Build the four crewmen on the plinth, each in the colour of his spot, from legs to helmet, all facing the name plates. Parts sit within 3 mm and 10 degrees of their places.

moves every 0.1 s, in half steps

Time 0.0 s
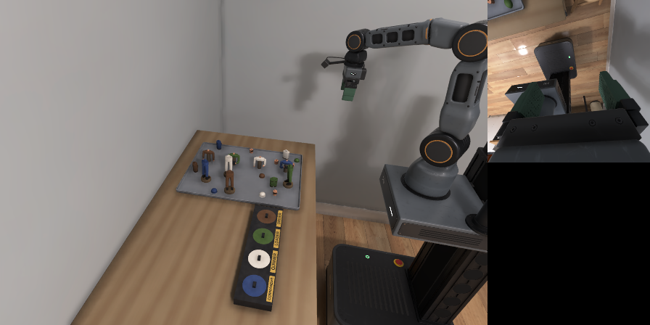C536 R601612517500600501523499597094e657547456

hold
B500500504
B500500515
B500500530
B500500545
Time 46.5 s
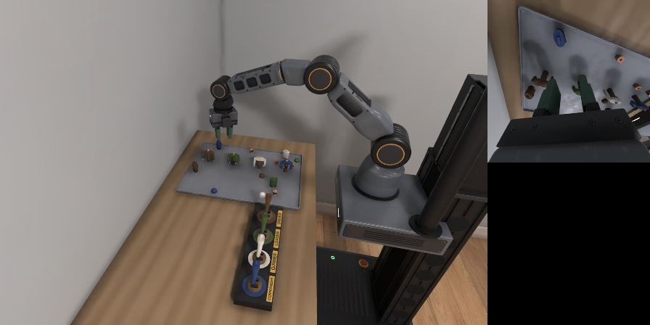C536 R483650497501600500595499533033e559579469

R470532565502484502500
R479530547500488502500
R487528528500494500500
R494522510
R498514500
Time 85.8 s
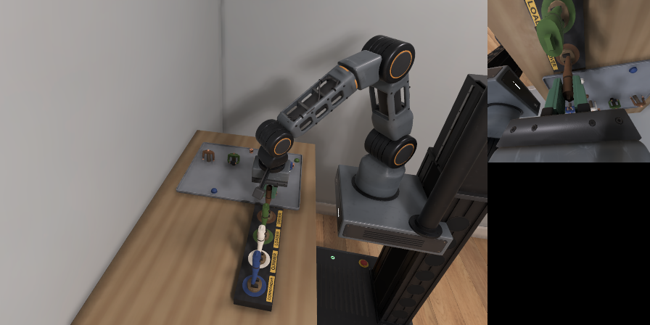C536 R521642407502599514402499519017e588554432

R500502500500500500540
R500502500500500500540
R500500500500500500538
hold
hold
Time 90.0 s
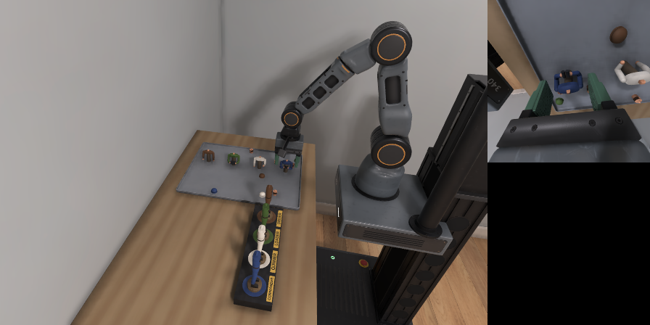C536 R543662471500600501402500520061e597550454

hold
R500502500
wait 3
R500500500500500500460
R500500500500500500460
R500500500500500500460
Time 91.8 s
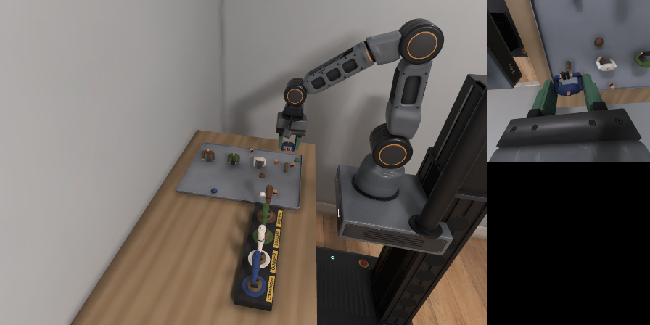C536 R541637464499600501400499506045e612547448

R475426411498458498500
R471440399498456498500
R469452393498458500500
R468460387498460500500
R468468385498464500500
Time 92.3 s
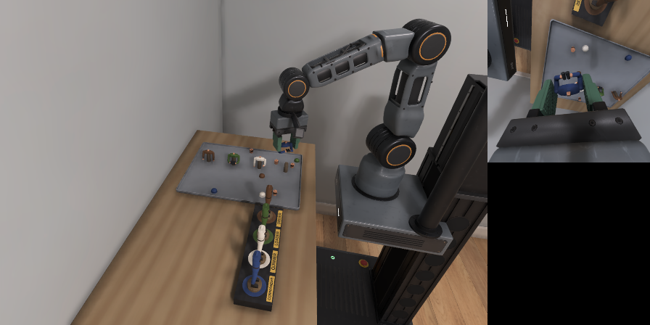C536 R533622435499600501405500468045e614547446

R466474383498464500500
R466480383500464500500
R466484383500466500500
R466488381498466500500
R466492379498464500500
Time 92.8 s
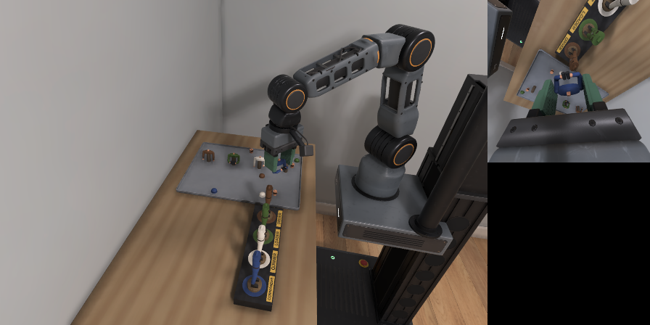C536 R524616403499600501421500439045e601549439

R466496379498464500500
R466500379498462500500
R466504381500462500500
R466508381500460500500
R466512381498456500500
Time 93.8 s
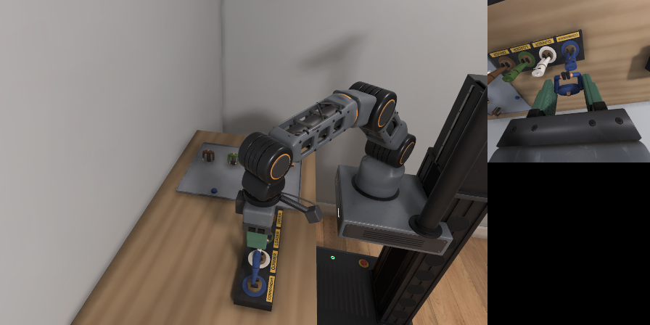C536 R510624350500600501479501402045e573575407

R498556490
R500550498
R500534500
R500518502
hold
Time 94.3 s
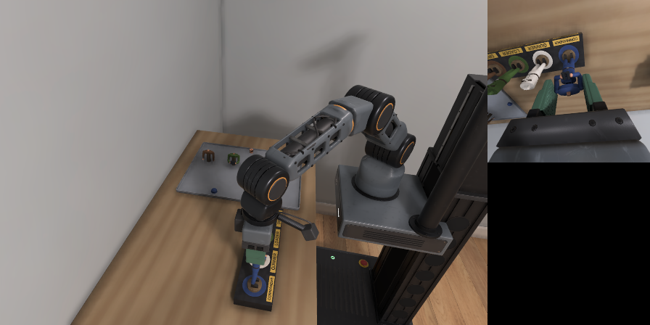C536 R510634350500600500480500402045e572576406

R500500500
hold
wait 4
R500504502
R500510502
R500512500498500500500
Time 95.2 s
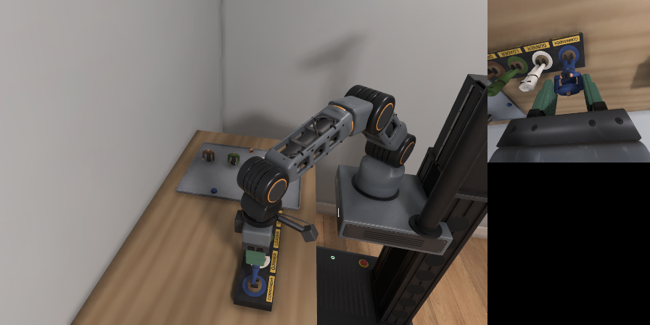C536 R510635350500600500480500402045e572576406

R500514500
R500512502
R500510500
R500508500
R500506500
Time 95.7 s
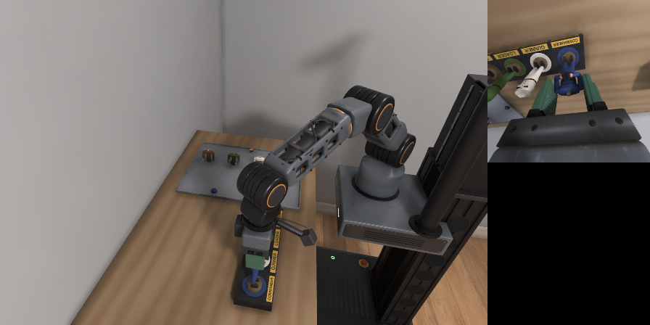C536 R510638350500600499480499402045e572576406

R500506502
hold
R500502500
hold
hold
R500502500500500500516
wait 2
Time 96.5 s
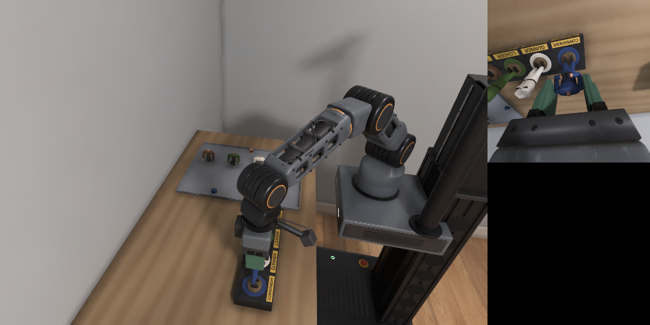C536 R510638350500600499480499402045e572576406

hold
hold
hold
R500496500
R500478500
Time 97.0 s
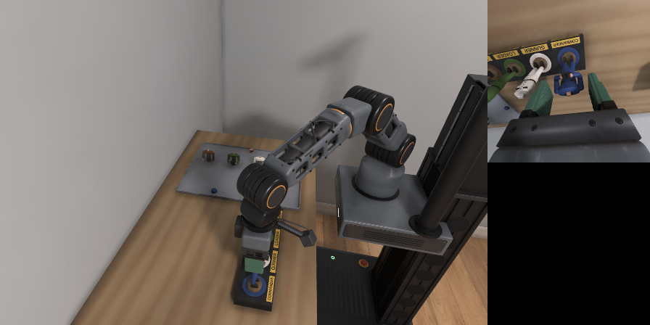C536 R510638350500600500480499402061e572577406

R500458502
R500452514500508500500
R501456532500516500500
R504468566500532500500
R507482598500546500500
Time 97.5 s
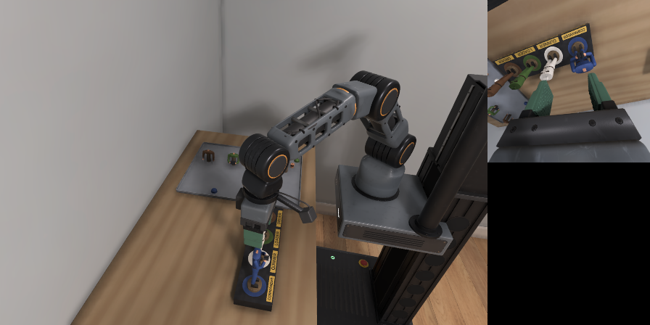C536 R511627360499600499463499407061e575570412

R510494616502548500500
R510504622502546500500
R510512624500542500500
R510516626500540500500
R510518626502538498500
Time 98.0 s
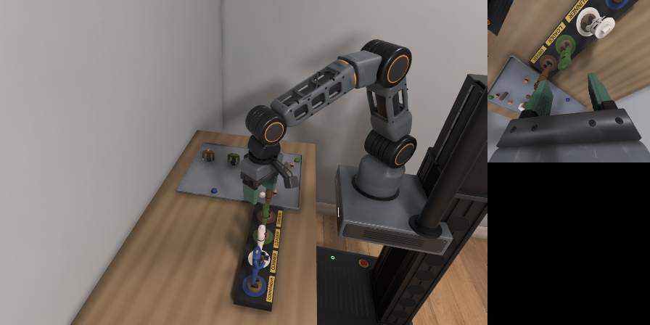C536 R513630394499600499428499431061e585556429

R508520622502534498500
R508524622502534500500
R508526624502534500500
R508528624500534500500
R508528622500534500500
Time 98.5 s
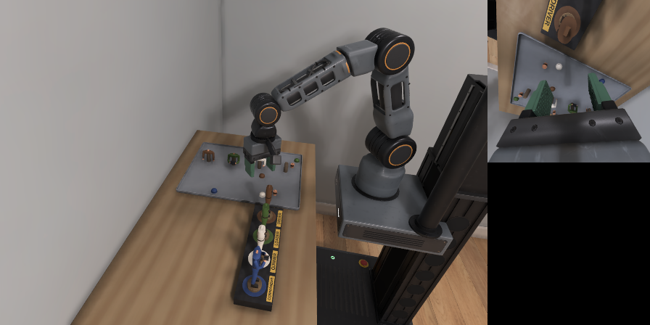C536 R515637428499600499409499458061e591552441

R508530622502536500500
R508532622502538500500
R508534620502540500500
R508536618502542500500
R505536608502542500500
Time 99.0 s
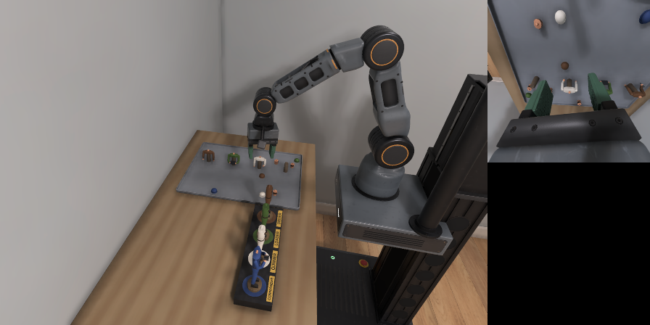C536 R518646461499600500400499495061e590552450

R503536594502542500500
R502534572500534500500
R502530550500524500500
R501526526502514500500
R500522510
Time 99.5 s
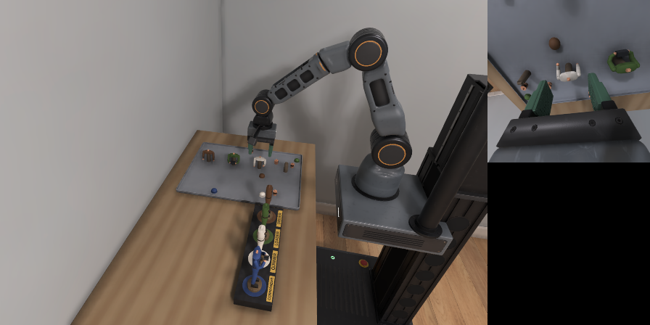C536 R518654476500600501402499519061e585555457

R500512502
hold
hold
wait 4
R500508498
R500518498498502500500
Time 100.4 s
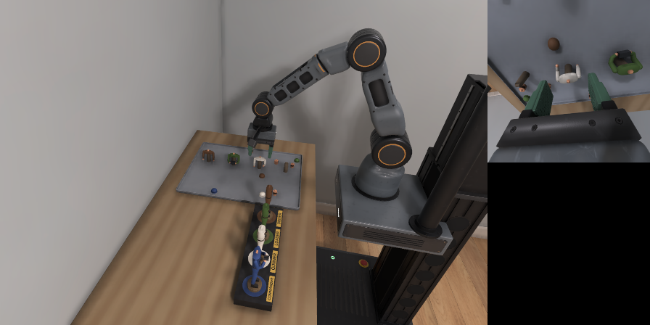C536 R518656476499600501402499519061e584556457

R500522500
R500520500
R500520500
R500518500
R500512500
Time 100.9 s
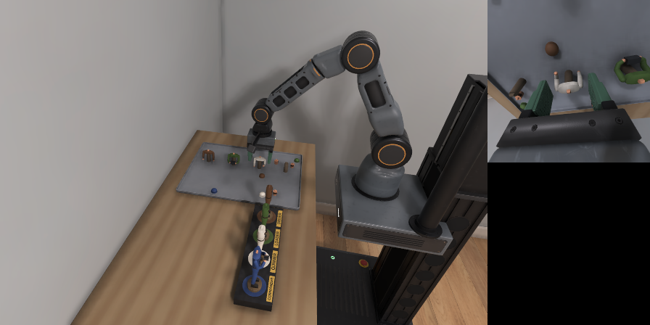C536 R518662476500600500402500520061e580557458

R500506500
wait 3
R500500500500500500460
R500500500500500500460
R500500500500500500460
hold
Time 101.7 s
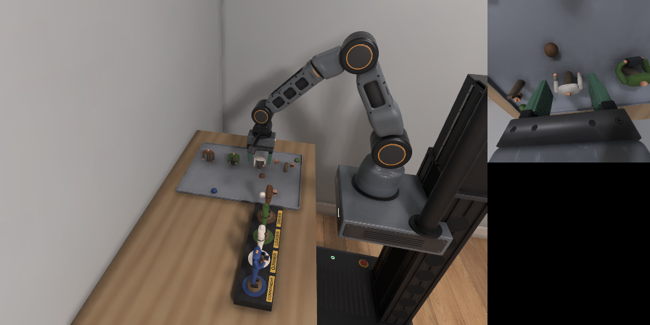C536 R518663476499600500402499520058e580558458

R500500500500500500460
R500500500500500500460
R500500500500500500490
R500500500500500500490
R500488500500500500490
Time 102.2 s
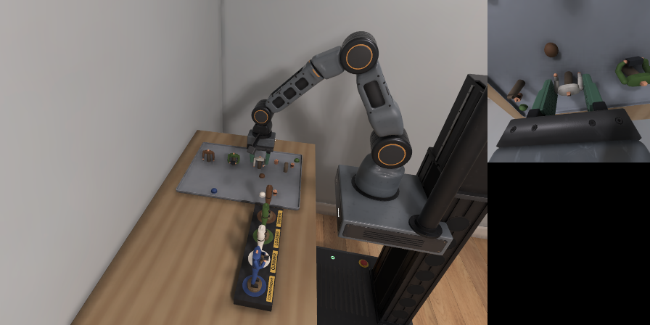C536 R518662476500600500402500520045e580558458

R500470500
R500444500
R500420496500498500500
R497404480500488500500
R497400458500474500500
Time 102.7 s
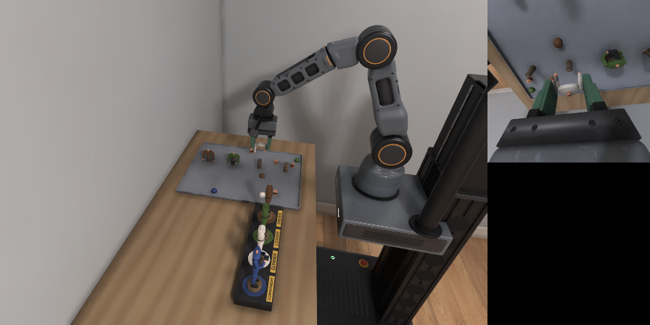C536 R518642473499600500401499513045e589553455

R496406434500462498500
R495422416500454498500
R493436402500452500500
R493448392498454500500
R494460388498458500500
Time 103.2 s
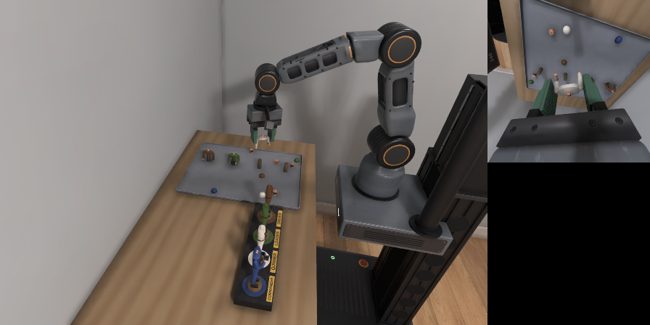C536 R517624450500600501403500475045e598549447

R494466386498460500500
R494474384498460500500
R492480380500460500500
R492486380500460498500
R492490380498460498500
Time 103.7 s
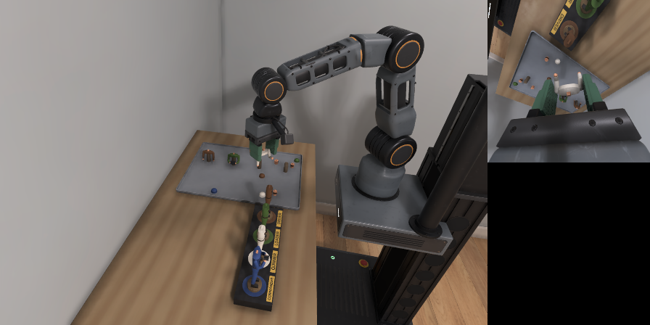C536 R516616415500600501422501437045e595550440

R494494380498460500500
R494500380498458500500
R492506380498454500500
R492512380498452500500
R495518392498452500500
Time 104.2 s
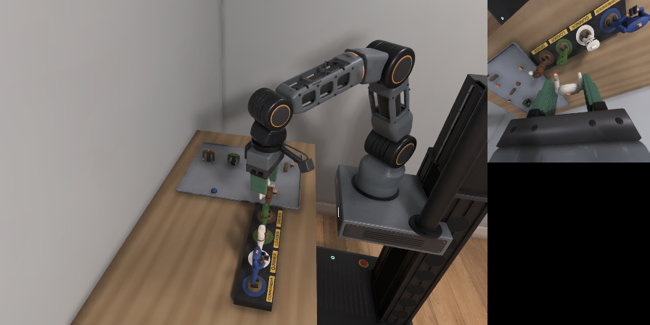C536 R514617382500600500455500411045e586556428

R495522410498452500500
R496530434500462500500
R497540458500476502500
R497548478498486502500
R500554492498494500500
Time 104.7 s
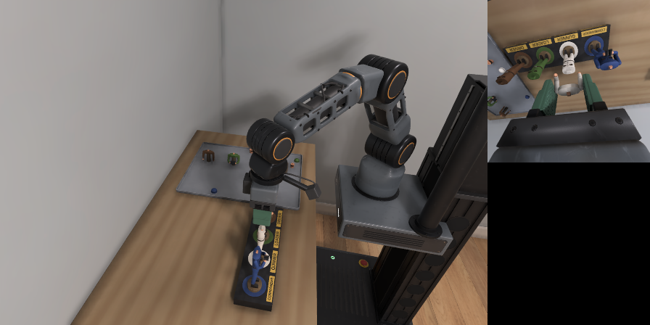C536 R514627369499600500480500402045e581562419

R500550500
R500534500
R500518500
hold
hold
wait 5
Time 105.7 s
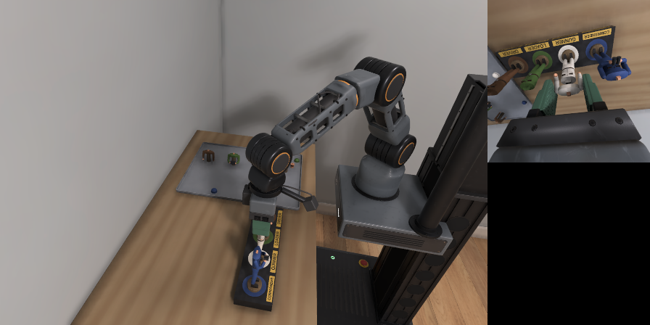C536 R514634369500600500480500402045e579563418

R500506502
R500510502
R500512502500500498500
R500512500
R500512500
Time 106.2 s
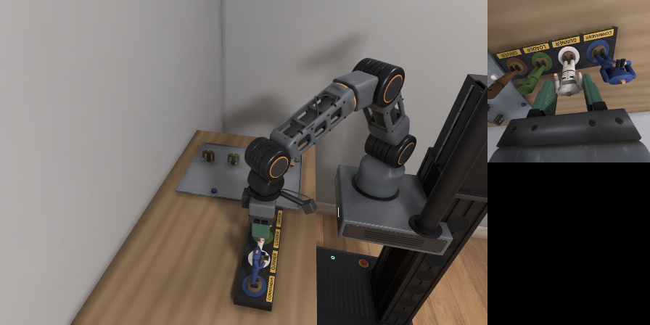C536 R514636369500600500480500402045e579564418

R500510500
R500508500
R500506500
R500506500
R500506500
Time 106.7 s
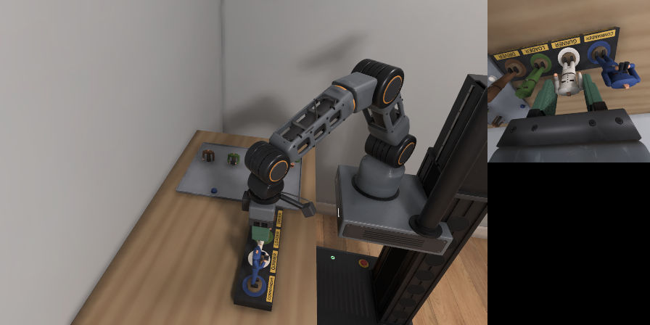C536 R514638369500600500480500402045e578564417

R500502500
hold
hold
R500502500500500500516
hold
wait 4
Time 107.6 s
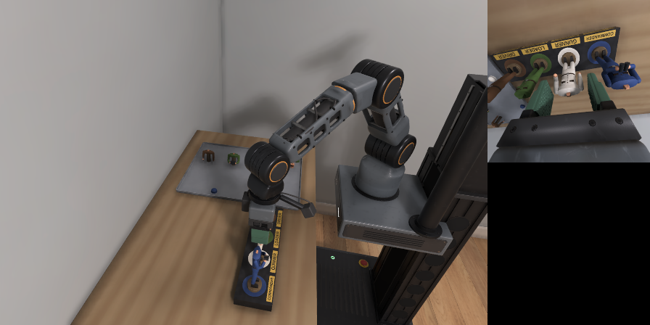C536 R514639369500600500480500402061e578565417

hold
hold
R500488500
R500470500
R500458506500502500500
R499454516500508500500
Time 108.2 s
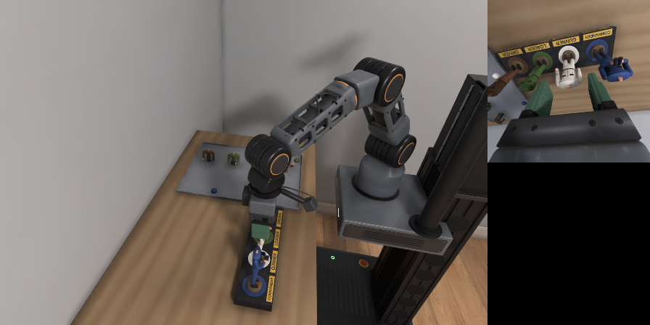C536 R514633369500600500480500402061e579563418

R493460536500520500500
R488472562500536500500
R485488589500546500500
R481498607500550500500
R480506615502548500500
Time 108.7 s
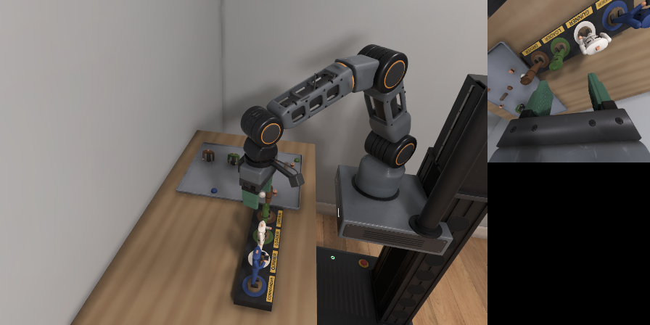C536 R510627389500600499448499415061e582558428

R480514615502542500500
R480518613500540500500
R482520613500538500500
R482524615502536500500
R482526613502536500500
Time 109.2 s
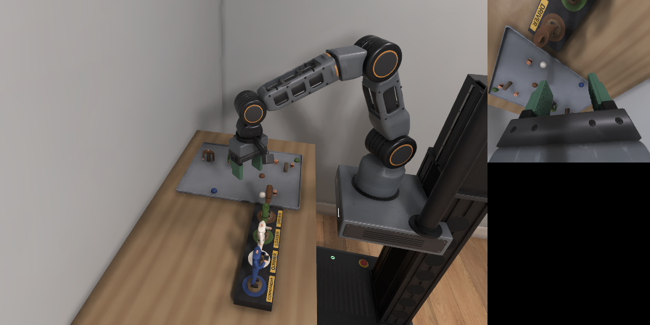C536 R505632420500600500419500441061e583556439

R480526611502536500500
R480528611502534500500
R480530611502536502500
R481532609502538500500
R481534609500540500500
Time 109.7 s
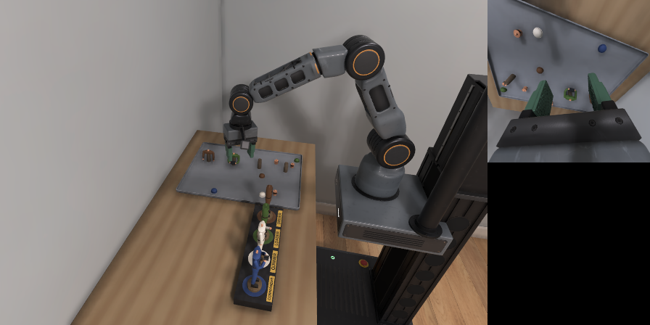C536 R499640451500600500404500473061e577559448

R481538607500542500500
R483538601502544500500
R485536587502544502500
R486532568502538502500
R492530548502528500500
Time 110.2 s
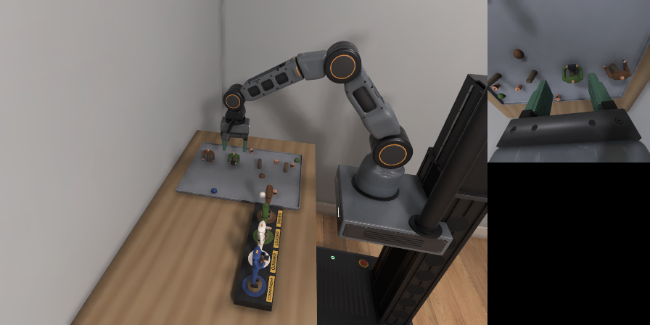C536 R494650477500600501401500513061e569565459

R495528528500518500500
R496522512
R500514502
hold
hold
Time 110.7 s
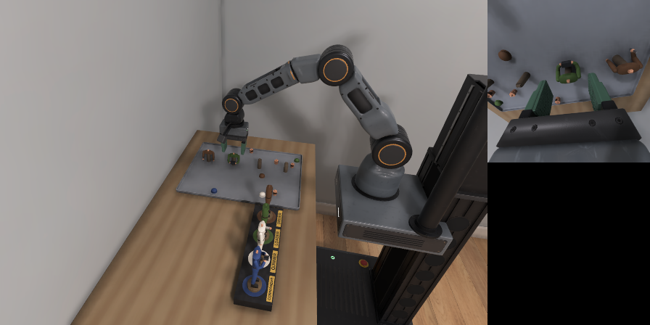C536 R494655480500600500402500521061e567568461

R500500500
hold
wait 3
R500508500504498500500
R500518500
R500522500504500500500
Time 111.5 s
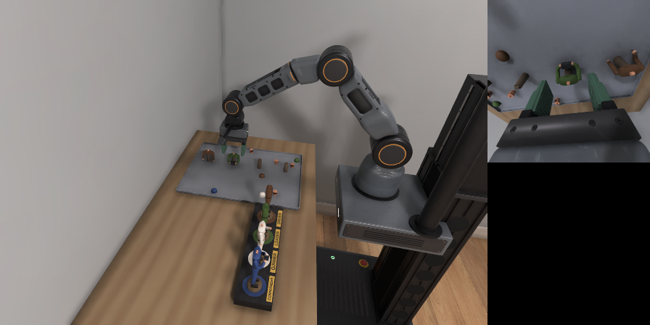C536 R494657480500600502402499520061e566568461

R502522502
R502520500
R500518500
R500512500
R500506500
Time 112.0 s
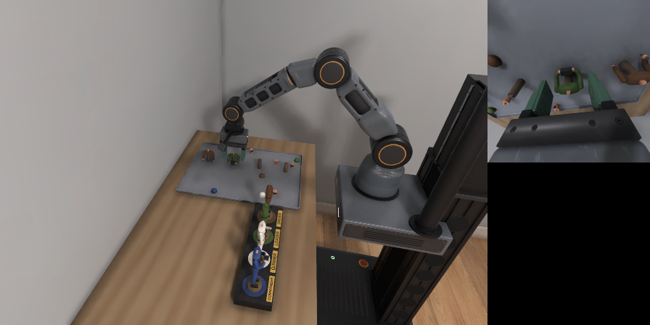C536 R494662481500600503402499520061e565570461

hold
hold
hold
R500500500500500498460
R500500500500500498460
R500500500500498500460
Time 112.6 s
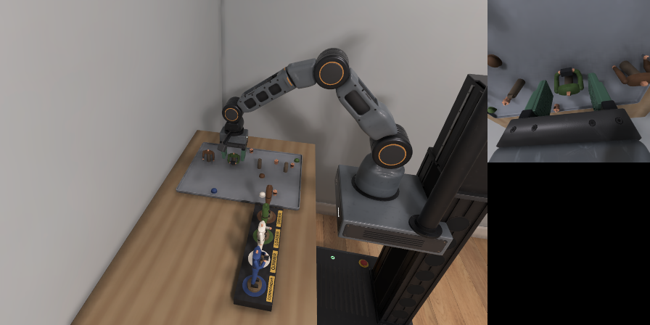C536 R494662481501600503402500520059e564570461

R500500500500498502460
R500500500500500500460
R500500500500502500490
R500490500500500500490
R500470500500500500490
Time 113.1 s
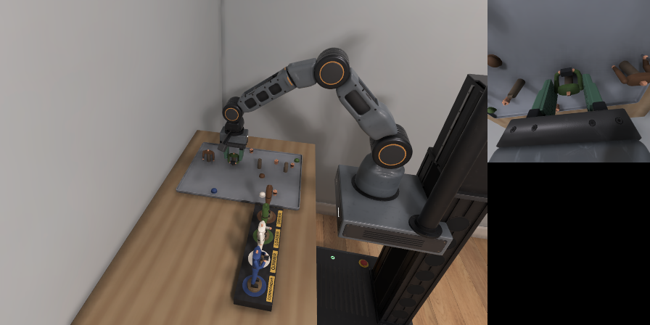C536 R494662481500600503402499520045e565570461

R500442500500500500500
R500416496500496500500
R503402482500486500500
R509396460498472500500
R514404436498460498500
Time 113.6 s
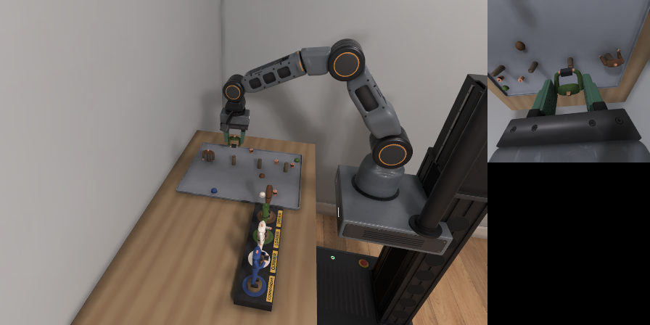C536 R495639476499600503400499509045e573562457

R519416417500452498500
R523432403500448500500
R527446395498450500500
R527458391498454498500
R526468387498454498500
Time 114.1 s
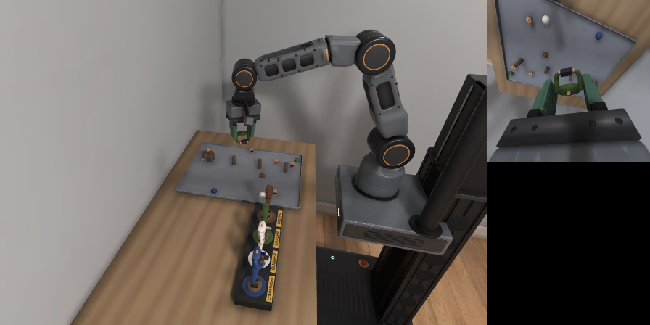C536 R502621449499600503407500463045e585554447

R526474385498454500500
R528480383498454500500
R528488381498454498500
R528494381498454498500
R528500381498452500500
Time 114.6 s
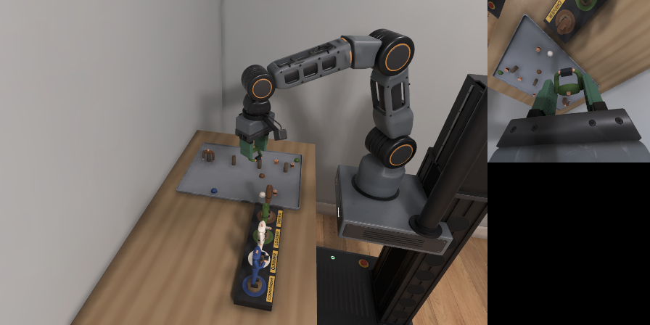C536 R510616417499600501432500426045e590552439

R528506383498448500500
R525514393500446498500
R521522413500450498500
R516530437498458500500
R509538460498472500500
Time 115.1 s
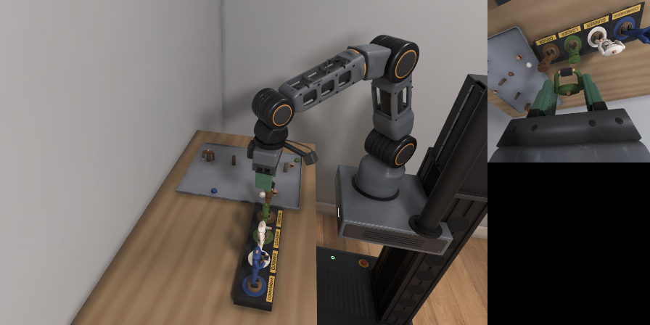C536 R517620391499600501474500404045e589554431

R503546478498486500500
R502556492
R502550500500498500500
R500534502
R500518500
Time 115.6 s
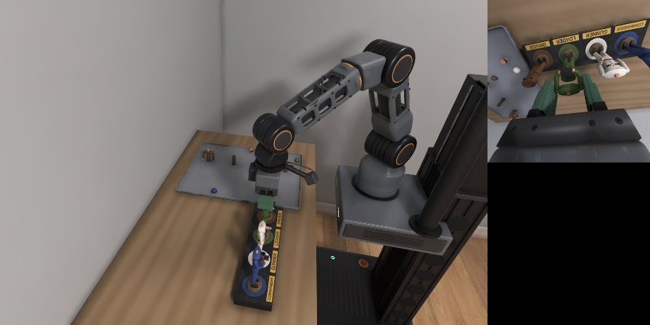C536 R517633388499600500481500402045e586556428

hold
hold
hold
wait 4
R500506500
R500512502
